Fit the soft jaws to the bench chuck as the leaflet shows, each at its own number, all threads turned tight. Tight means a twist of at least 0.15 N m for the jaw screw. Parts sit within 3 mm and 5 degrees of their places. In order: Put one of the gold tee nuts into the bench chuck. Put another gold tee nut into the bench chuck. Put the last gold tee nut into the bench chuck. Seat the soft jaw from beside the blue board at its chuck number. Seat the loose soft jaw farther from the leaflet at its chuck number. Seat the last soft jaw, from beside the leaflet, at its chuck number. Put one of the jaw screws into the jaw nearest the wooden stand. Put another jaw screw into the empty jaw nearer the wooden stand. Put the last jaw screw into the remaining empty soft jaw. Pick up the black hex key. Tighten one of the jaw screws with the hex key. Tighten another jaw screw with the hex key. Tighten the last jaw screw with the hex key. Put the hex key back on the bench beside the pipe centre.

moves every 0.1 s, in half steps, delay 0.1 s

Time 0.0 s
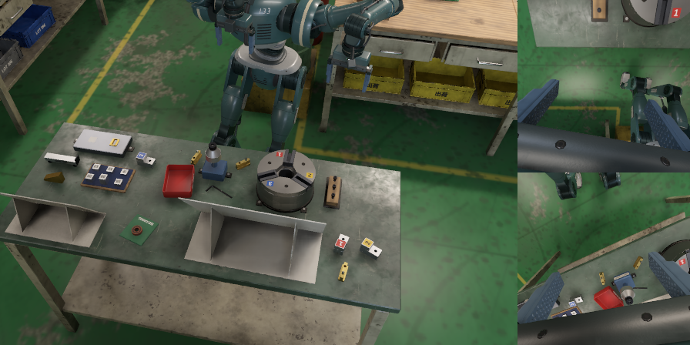C548 R481739610500600501592500460110e419696652 L573742566499600499408500540110e611704629

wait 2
L503500500500498500500
L510500501499492501500
L516502501497488503500
L521504500497484503500
L526506502497478503500
L528506501496474504500
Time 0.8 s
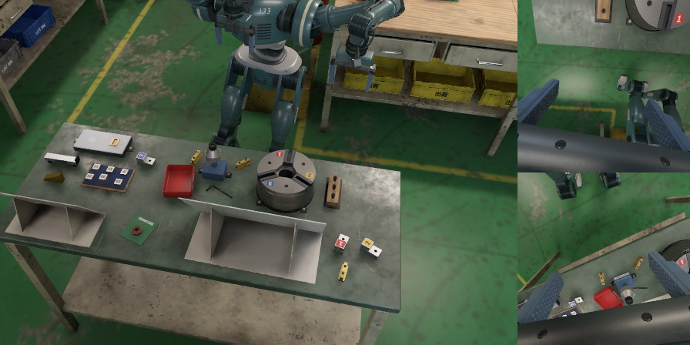C548 R481739610500600501592500460110e419696652 L576743566498600498405499533110e613707630

L531510501497472506500
L533512500496468507500
L531518499498464509500
L528522499499462510500
L524528497499462513500
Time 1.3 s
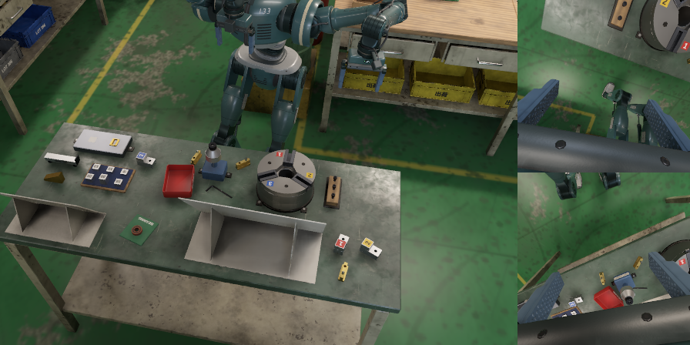C548 R481739610500600501592500460110e419696652 L584746566493600494400493505110e619715634

L515534495501462514500
L502542491504462517500e515558495
L488546486507462520500e511566485
L472548483509464519500e505568477
L455548481512468519500e497568465
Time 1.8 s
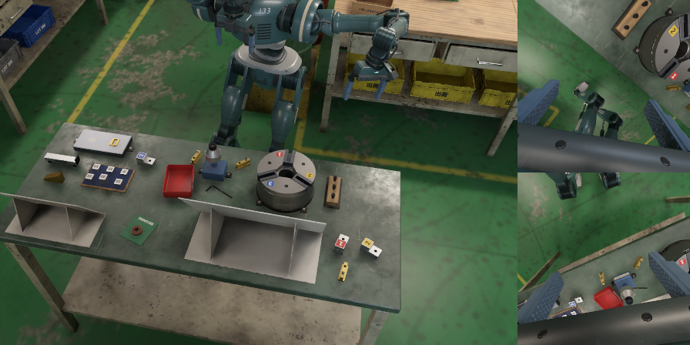C548 R481739610500600501592500460110e419696652 L587756564480598492407479470110e623729633

L435544479512472519500e488562457
L417542476514474518500e479560449
Re500496500 L403536476515476516500e469552439
L387528481518480513500e460540434
L376522487520484510500e450526427
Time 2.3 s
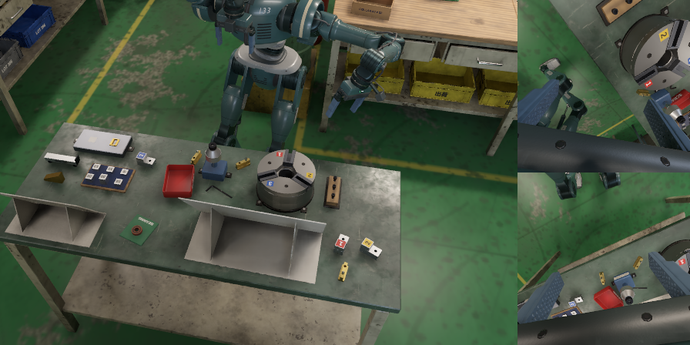C548 R481739610500600501592500460110e419695652 L568768558466594497423470444110e619746621

L370516495522486506500e443512426
L364508504520488499500e437504429
L370502512517490494500e429492430
L378498519515490489500e429480438
L388496522512488487500e429466444
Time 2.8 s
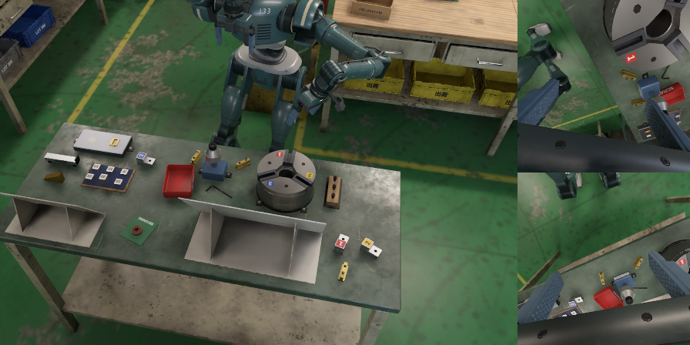C548 R481739610500600501592500460110e419696652 L534771557464593510431480430110e602749602

Re500502500 L404494526508488483500e433458455
L416492527503488479500e432452462
L429490525500486479500e439450472
L440492521498486479500e445450480
L450492519493486480500e448448485
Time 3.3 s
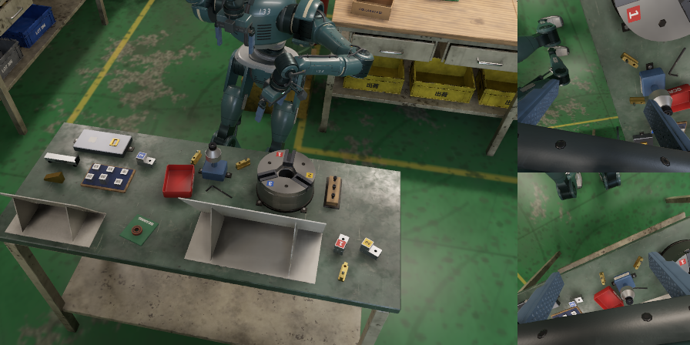C548 R481739610500600501592500460110e420696652 L509769564479597512438496422110e584737590

L461494516492486482500e454454491
L471492511492488482500e460456496
L479494508492488485500e466460499
L485494505492490488500e475468501
L489496503494492492500e479472502
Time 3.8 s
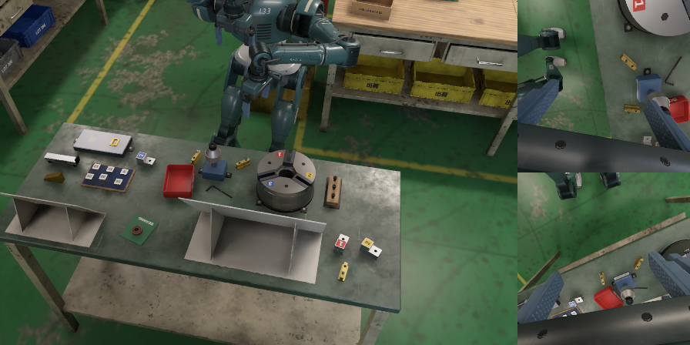C548 R481739610500600501592500460110e419696652 L499767567495600504448501414110e572725588

L493496502495494493500
hold
hold
hold
R492504503500524500500 L496518496500500500460
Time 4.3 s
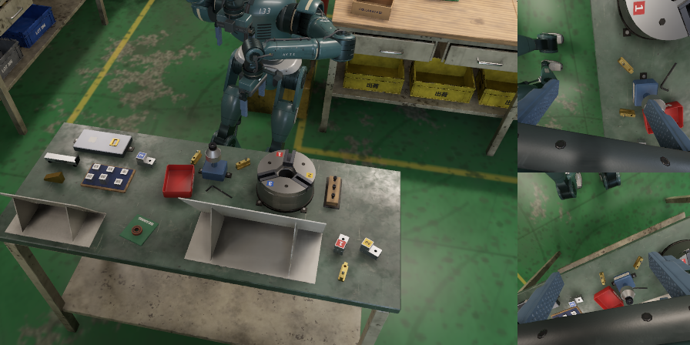C548 R481739610500600501592500460110e419696652 L497766568500600500452500412110e568721588

R478510510500552500500 L492538490500500500460
R447522522500574500500 L486570479500500500460
R417534535499586499500e426490560 L483596471500500500460
R393544546499586499500e410498578 L479612467499500501460
R385548549500578500500e409508582 L477614469499500501460
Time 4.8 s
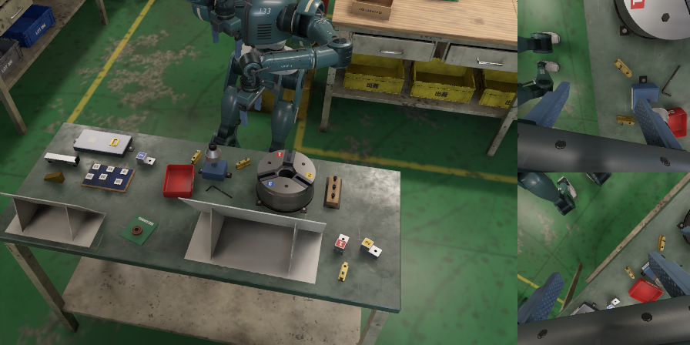C548 R471744615500600500561500421110e410694660 L495780564500600500452500412080e566727586

R383550551500570500500e412520585 L479614470501500501460
R383548551500564500500e418528590 L482608470501500501464
R383548551501560499500e427536593 L486582479
R383548551500560500500 L492552488
R382548552501560501500 L497522494
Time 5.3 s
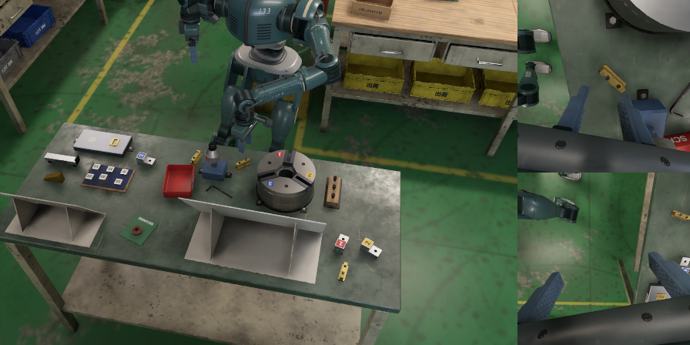C548 R439757628501600500501500400110e387700684 L490808556500600501452501412035e558740583

R381548551501558501500
R381550548501560501500e458564600 L500500500
R382548550501562501500
R381548551501566501500
R382548550501572501500
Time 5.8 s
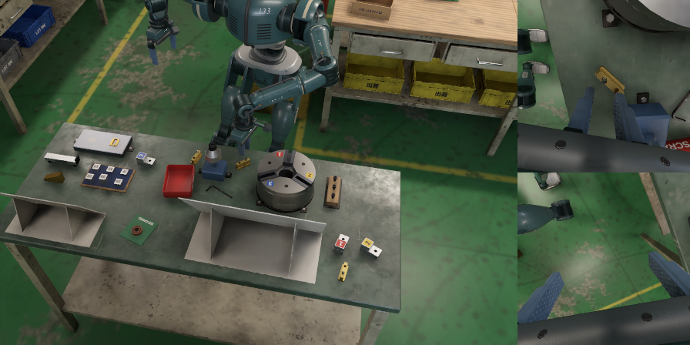C548 R408770642501600500448500415110e374717710 L489811555500600500452500412026e557742583

R385546547501584501500
R397540542501590501500
R431526529500580503500
R461514516500564503500
R482502505501536501500
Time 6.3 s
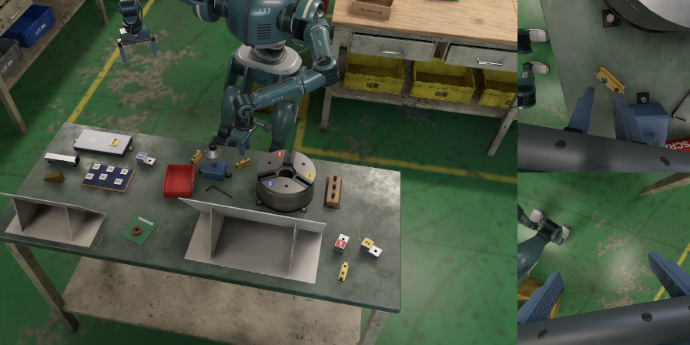C548 R382781653501600500404501471110e373737728 L489811555500600500452500412026e557742583

R494500500501512501500
hold
hold
R500498500500500500500 L503510500
L506520497
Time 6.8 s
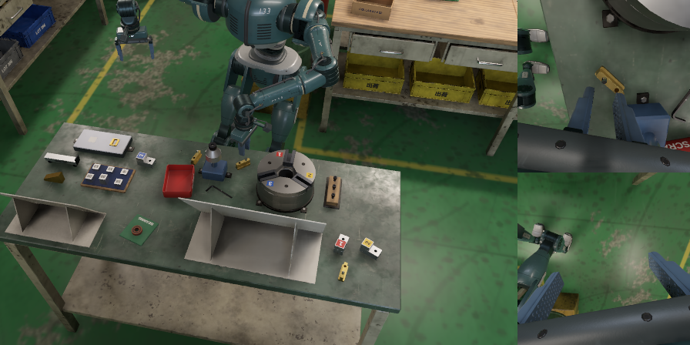C548 R380782654500600500401500487110e373738728 L489811555500600500452500412026e557742583

L508532497
L506538497
L503538500500498500500e497512500
L500532500
L500518500
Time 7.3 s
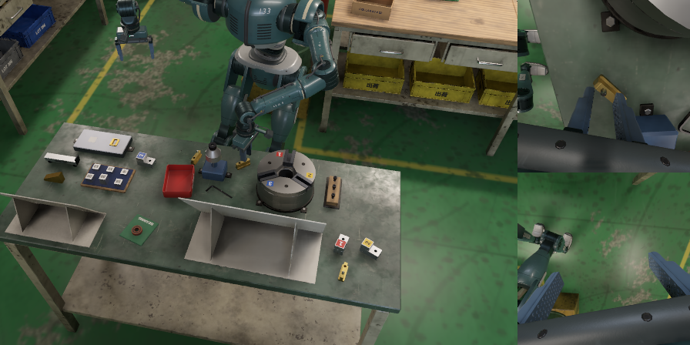C548 R380781654500600500401500487110e373738728 L491819555500600500453500412026e557746583

hold
hold
L500500500500500500474
hold
hold
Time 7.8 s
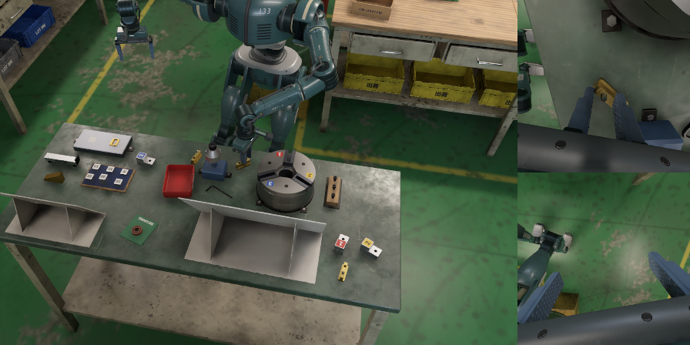C548 R380781654500600500401500487110e373738728 L491822555500600500453500412024e557746583

hold
hold
hold
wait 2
L500492500
L501482501500506500500
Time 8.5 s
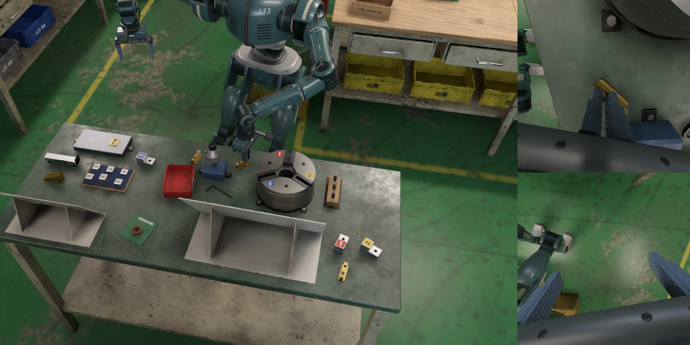C548 R380781654500600500401500487110e373738728 L491822554500600500453500412007e557746583

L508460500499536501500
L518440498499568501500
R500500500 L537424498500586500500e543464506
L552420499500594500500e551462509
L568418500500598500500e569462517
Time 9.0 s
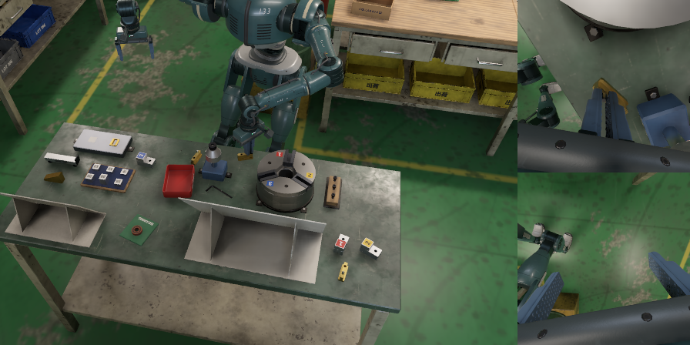C548 R380781654500600500401500487110e373738728 L495810555499600500421500438007e563741584

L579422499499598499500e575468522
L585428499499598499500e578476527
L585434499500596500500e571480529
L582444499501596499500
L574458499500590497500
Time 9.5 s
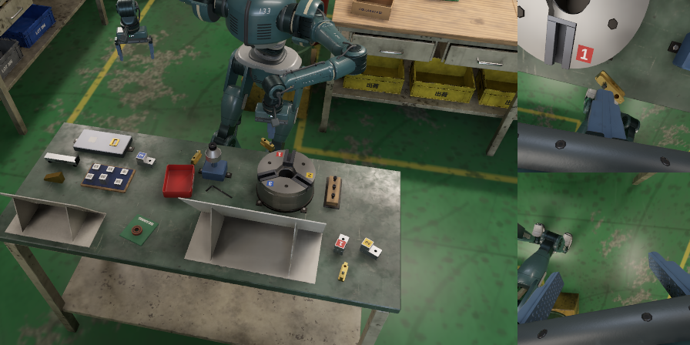C548 R380782654500600500401500487110e373738728 L515790555499600500403499523000e582733590

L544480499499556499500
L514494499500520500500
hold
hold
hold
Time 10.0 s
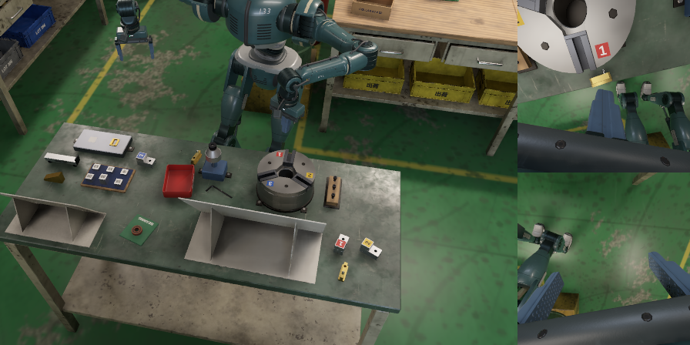C548 R380781654500600500401500487110e373738728 L525784555499600500421500562000e590733594

L505518507
L509540514
L514570523
L518590530
L517578526
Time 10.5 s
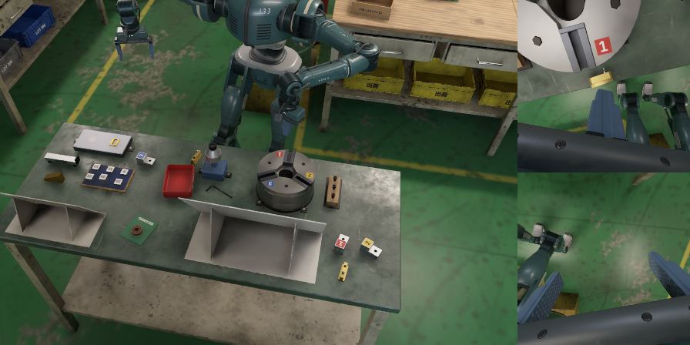C548 R380781654500600500401500487110e373738728 L527793557500600500421500561000e592736595

L512552519
L505526510
hold
hold
hold
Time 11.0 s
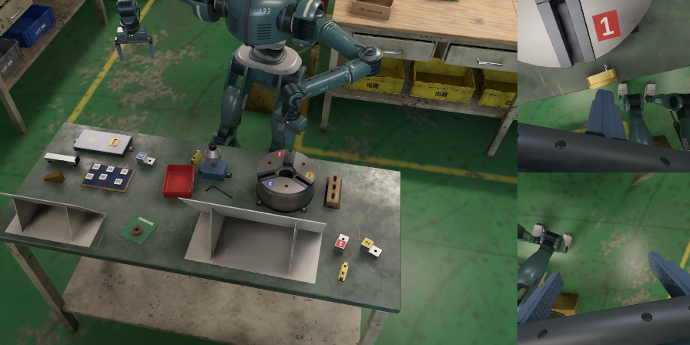C548 R380781654500600500401500487110e373738728 L530805562500600500421500561000e595741596

hold
L501508501500488500540
L503518503499472501540
L504526504499462501540e503500503
L503530506497456500540
L503532506497452500540
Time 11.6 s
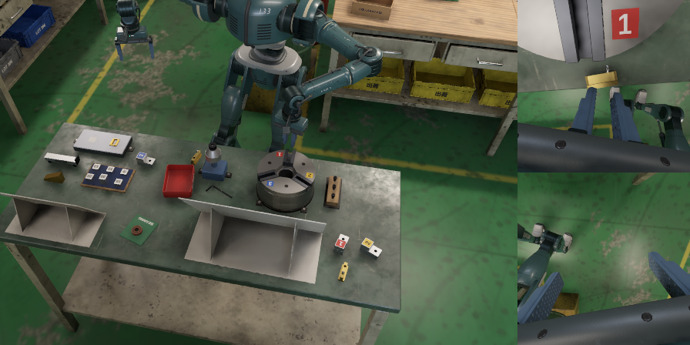C548 R380781654500600500401500487110e373738728 L530809562499600499410500543025e596742597

L506532505497452500540
L504526504497458503534
L504522504499466501500
L503512503497480500500
hold
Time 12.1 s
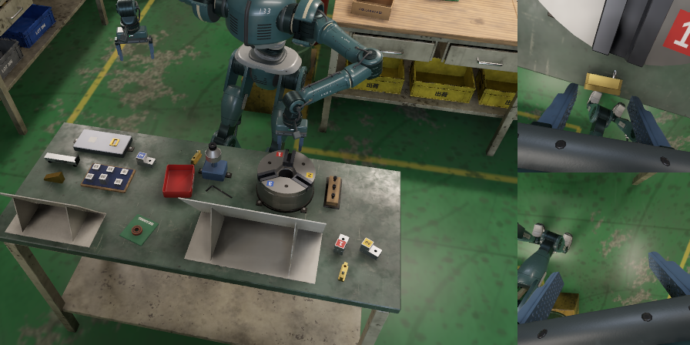C548 R380781654500600500401500487110e373738728 L531816563500600496400500507070e597744597

L500500500500500500500
hold
L499504499
L499524499
L499542499500502500500
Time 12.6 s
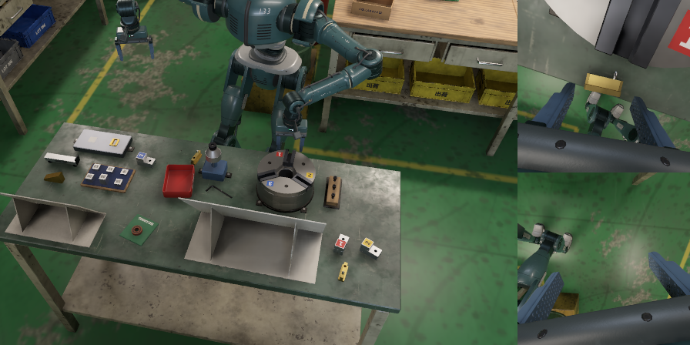C548 R380781654500600500401500487110e373738728 L531817563500600496400500506072e597744597

L500542500
L500532500
L500524500
L500520500
L501512501
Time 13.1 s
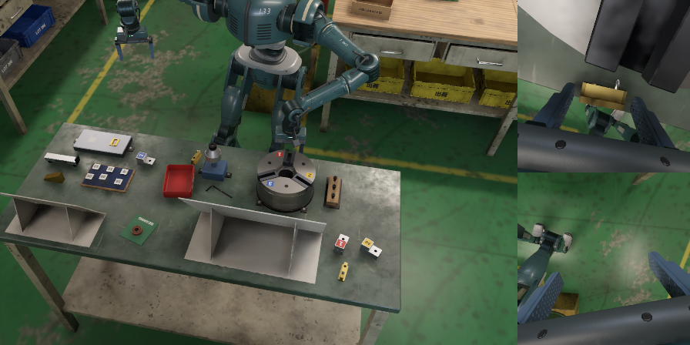C548 R380781654500600500401500487110e373738728 L531826563500600496400500507072e595748596

hold
L500500500
L499500499501500501460
L499500499501500501460
L499500501500500500460
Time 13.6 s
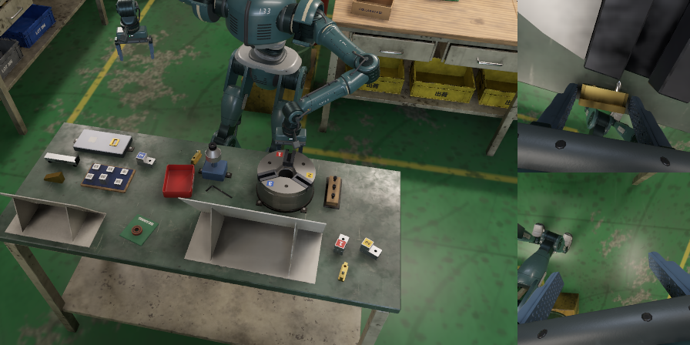C548 R380781654500600500401500487110e373738728 L531827563499600496400500507062e595748596

L500500503500500500460
L500500500500500500490
L500500500500500500490
L500500500500500500490
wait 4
L500486500
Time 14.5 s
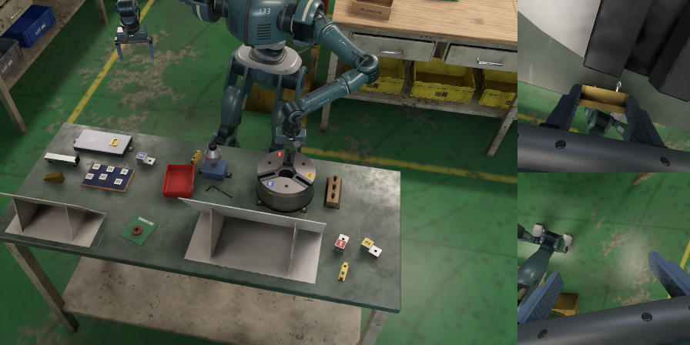C548 R380781654500600500401500487110e373738728 L531827563499600496400500507056e595748596

L501470499e506482503
L501452499
L499442499496500499500
L494432495483502501500
L487424491465502503500
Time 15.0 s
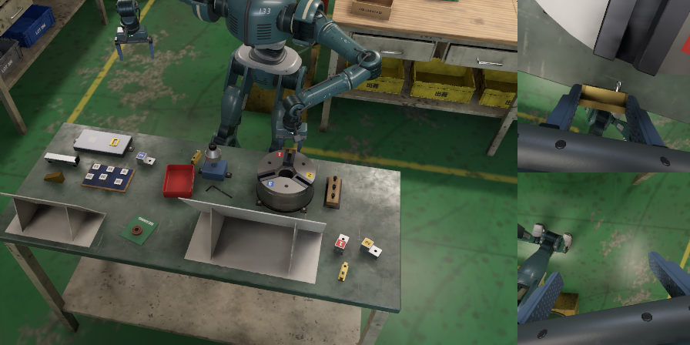C548 R380781654500600500401500487110e373738728 L531819563499600495400500507056e597745597

L468426490451502504500
L450434490441502506500
L432456489437504507500
L420478492437504507500e443502462
L415498496438504509500
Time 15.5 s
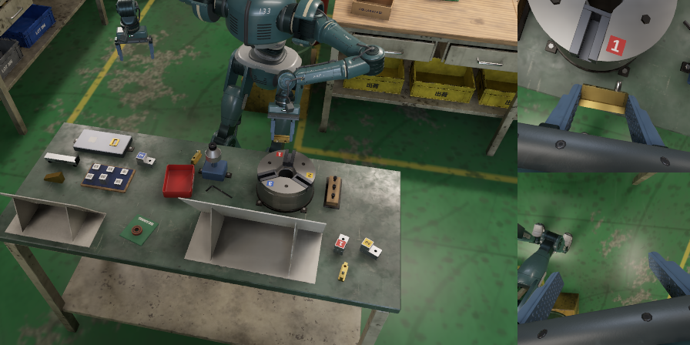C548 R380781654500600500401500487110e373738728 L521801561495588452400500510056e597741597

L415508496440504510500
L420522495440504510500
L428526496437502510500e392562467
L442530496434502510500
L459534498435504512500
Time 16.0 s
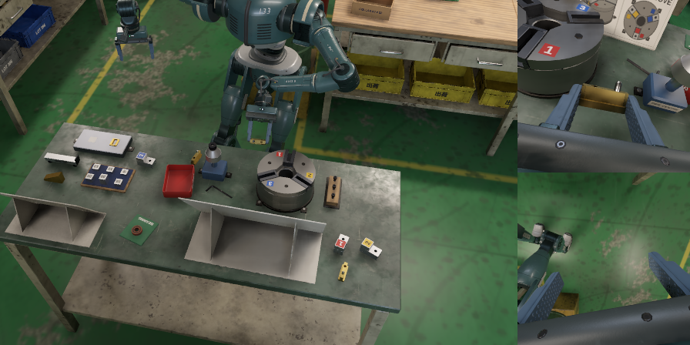C548 R380781654500600500401500487110e373738728 L500805559489547413401500513056e572752586

L479546502458504508500
L493556502e482560514
L500556500497500500500e498548514
L501552499e495536512
L500536500
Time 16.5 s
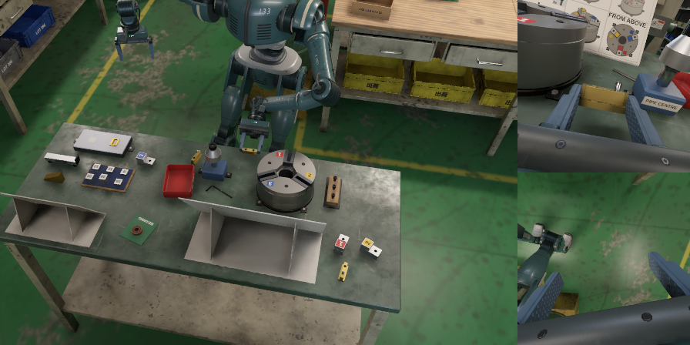C548 R380781654500600500401500487110e373738728 L494817559485517403401500515056e561769588

L500524500
L500516500
L500514500500500500514
L500508500
hold
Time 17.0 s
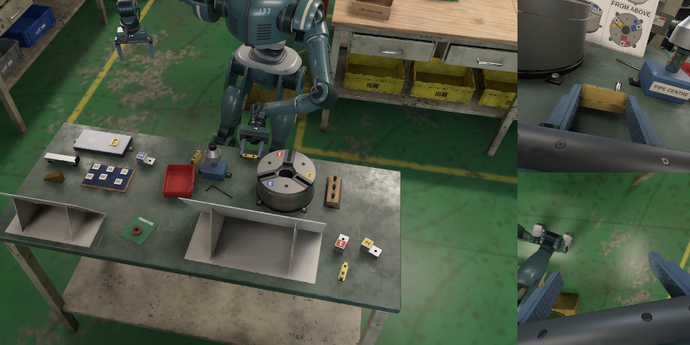C548 R380781654500600500401500487110e373738728 L494824559485517403401500516059e559773589

hold
L500498503
L502482507
L503464514
L504450520e507476493
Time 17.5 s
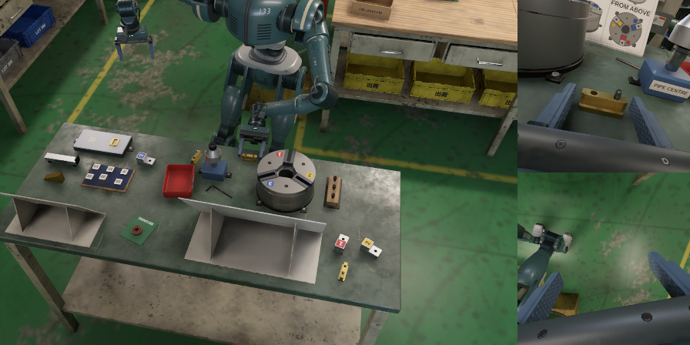C548 R380781654500600500401500487110e373738728 L494823560485517403401500516070e560773589

L504444522e505472491
L503446514e507474493
L499454504504504498500e517472494
L491472498522528493500e554442495
L484492499543552485460e595414503
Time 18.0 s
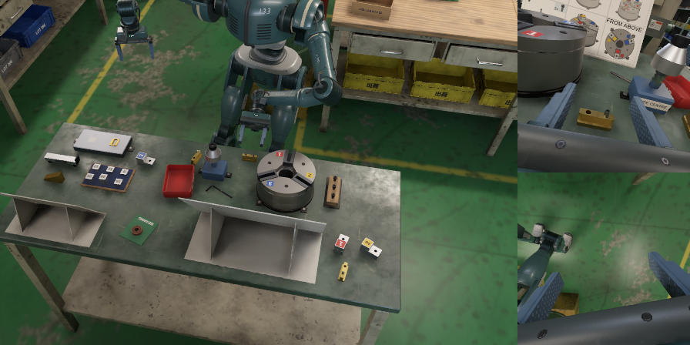C548 R380781654500600500401500487110e373738728 L495810564484518403401500517070e563766587

L485500502553564478460e607400516
L483504504554568471460e598408527
Re500500500 L485502502544560470468e562424524
L489500501533550473500e522428512
L492504500527544473500
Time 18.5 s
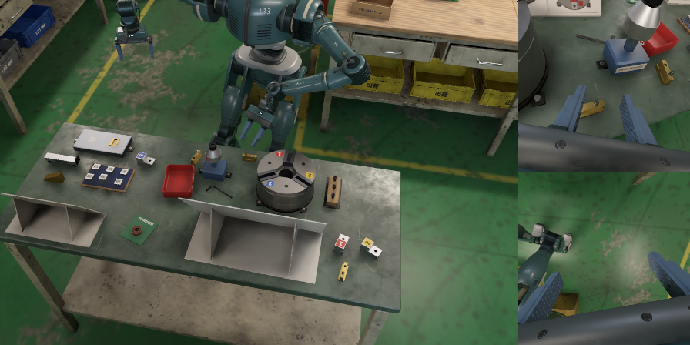C548 R380781654500600500401500487110e373738728 L491809564450561439423501564040e585743590

L493504502526542472500
L494504500521538473500
L497504497516534474500e438422497
L500504497513532474500e450450498
L500502497513530474500e470490494
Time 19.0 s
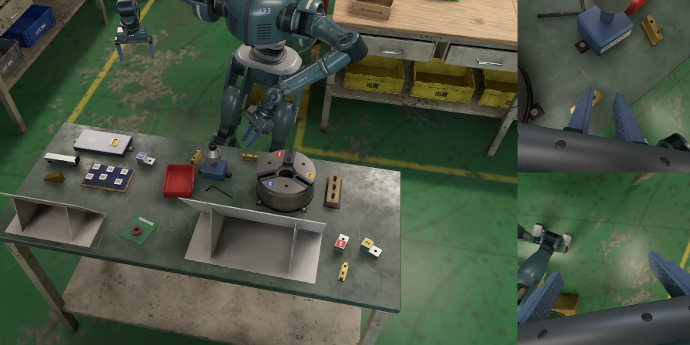C548 R380782654500600500401500487110e373738728 L489810563452583472451501587026e576722590

L500504497513534471500e482524487
L503508497513550455500e469548477
L507510498511566443500e434538475
L508510500507566444500e414514481
L508506500501552455500
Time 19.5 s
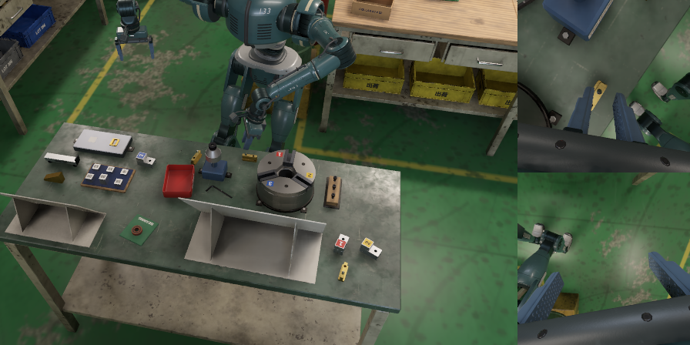C548 R380781654500600500401500487110e373738728 L490811562479598497490501599026e566726586

L507504498499530475500
L503502500500510492500
hold
hold
L498526496499502499500
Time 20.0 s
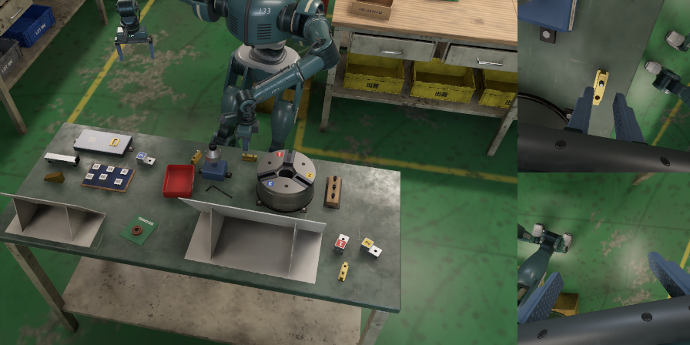C548 R380781654500600500401500487110e373738728 L491812562499600500514500599026e555726585

L498548493499504499500e492546490
L498550496500504500500
L500536497
L500518500
hold
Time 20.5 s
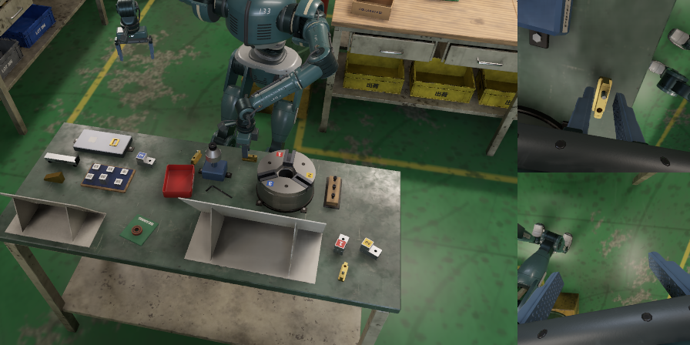C548 R380781654500600500401500487110e373738728 L491821561500600500517500599026e554734584

hold
L500500500500500500474
hold
hold
hold
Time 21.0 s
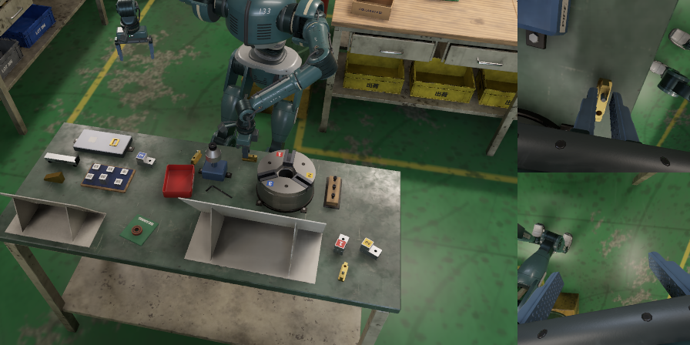C548 R380781654500600500401500487110e373738728 L491822561500600500517500599013e554734584

hold
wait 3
L499492499
L501482499500494500500
L511462497500472500500
L525444496500446500500
